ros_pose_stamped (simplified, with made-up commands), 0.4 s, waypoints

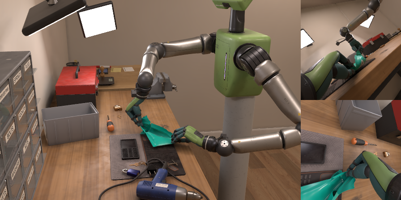R 534 81 47, -30 15 -94, 78 -54 -33, 0, tips 14 34 127, 18 45 124, 6 45 62, -10 43 56, -22 42 51. L 388 225 24, 68 -50 -54, -43 32 -84, 0, tips 15 -42 125, 23 -54 127, 5 -54 127, -13 -48 122, -28 -49 110. Camera 739 1571 706, -16 -93 -34, -98 17 0
right_pose: {position: {x: 0.5337, y: 0.0809, z: 0.0470}, orientation: {x: -0.871, y: -0.461, z: 0.097, w: 0.137}}
right_gripper: {position: 0.0000}
right_thumb: {thumb_x: 0.0143, thumb_y: 0.0339, thumb_z: 0.1271}
right_index: {index_x: 0.0179, index_y: 0.0449, index_z: 0.1235}
right_middle: {middle_x: 0.0065, middle_y: 0.0453, middle_z: 0.0623}
right_ring: {ring_x: -0.0100, ring_y: 0.0426, ring_z: 0.0558}
right_little: {little_x: -0.0218, little_y: 0.0418, little_z: 0.0510}
left_pose: {position: {x: 0.3884, y: 0.2248, z: 0.0240}, orientation: {x: -0.397, y: 0.782, z: -0.429, w: 0.217}}
left_gripper: {position: 0.0000}
left_thumb: {thumb_x: 0.0151, thumb_y: -0.0423, thumb_z: 0.1247}
left_index: {index_x: 0.0228, index_y: -0.0542, index_z: 0.1268}
left_middle: {middle_x: 0.0049, middle_y: -0.0540, middle_z: 0.1267}
left_ring: {ring_x: -0.0128, ring_y: -0.0478, ring_z: 0.1220}
left_little: {little_x: -0.0276, little_y: -0.0486, little_z: 0.1095}

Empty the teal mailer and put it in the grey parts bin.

right_pose: {position: {x: 0.5140, y: 0.0904, z: 0.0461}, orientation: {x: -0.867, y: -0.477, z: 0.088, w: 0.116}}
right_thumb: {thumb_x: 0.0184, thumb_y: 0.0748, thumb_z: 0.1107}
right_index: {index_x: 0.0227, index_y: 0.0215, index_z: 0.1102}
right_middle: {middle_x: 0.0065, middle_y: 0.0445, middle_z: 0.0629}
right_ring: {ring_x: -0.0102, ring_y: 0.0428, ring_z: 0.0555}
right_little: {little_x: -0.0214, little_y: 0.0418, little_z: 0.0510}
left_pose: {position: {x: 0.3863, y: 0.2282, z: 0.0228}, orientation: {x: -0.398, y: 0.783, z: -0.426, w: 0.217}}
left_thumb: {thumb_x: 0.0194, thumb_y: -0.0759, thumb_z: 0.1069}
left_index: {index_x: 0.0183, index_y: -0.0295, index_z: 0.1153}
left_middle: {middle_x: 0.0051, middle_y: -0.0430, middle_z: 0.1208}
left_ring: {ring_x: -0.0127, ring_y: -0.0473, ring_z: 0.1218}
left_little: {little_x: -0.0278, little_y: -0.0494, little_z: 0.1095}
